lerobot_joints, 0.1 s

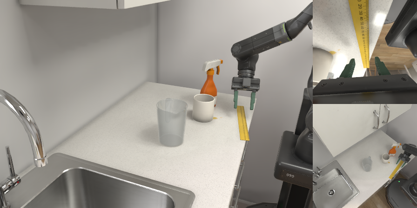R joints 98 16 104 31 76 -126, 73 -300 60, 52 15 -84, -28 96 0, 55. Torso joints 406. Camera 1187 -130 558, -80 -43 -42, -47 88 0
{"j1.pos": 97.9, "j2.pos": 16.5, "j3.pos": 103.9, "j4.pos": 30.8, "j5.pos": 76.2, "j6.pos": -125.9, "grip.pos": 50, "t1.pos": 405.7}

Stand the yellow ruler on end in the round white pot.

{"j1.pos": 97.9, "j2.pos": 16.8, "j3.pos": 104.1, "j4.pos": 30.8, "j5.pos": 75.7, "j6.pos": -126.1, "grip.pos": 50, "t1.pos": 405.6}
